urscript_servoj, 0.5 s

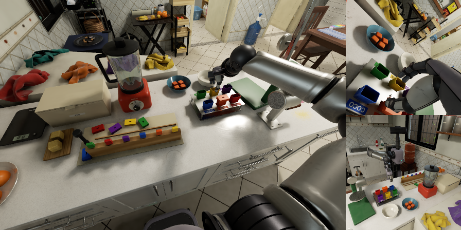R joints 148 67 36 100 -94 -58 40, 533 -331 186, 0 0 -100, 98 -18 0, 43, tips 13 11 105, 20 67 105, 6 67 106, -8 34 53. Torso joints 806. Base. Head -16 50. Camera 124 -24 564, 61 -18 -77, -28 -96 0
servoj([2.5876, 1.1727, 0.6204, 1.7458, -1.6335, -1.0124, 0.6941])
rq_move(119)
set_thumb([0.013, 0.011, 0.105])
set_index([0.020, 0.067, 0.105])
set_middle([0.006, 0.067, 0.106])
set_ring([-0.008, 0.034, 0.053])
set_torso([0.806])
set_base([0.000, 0.000, 0.0000])
set_head([-0.2826, 0.8798])

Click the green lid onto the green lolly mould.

servoj([2.4004, 0.7235, 0.6915, 1.8626, -1.7406, -1.1507, 1.6313])
rq_move(121)
set_thumb([0.013, 0.012, 0.105])
set_index([0.019, 0.067, 0.105])
set_ring([-0.009, 0.034, 0.055])
set_base([0.000, 0.000, -0.0001])
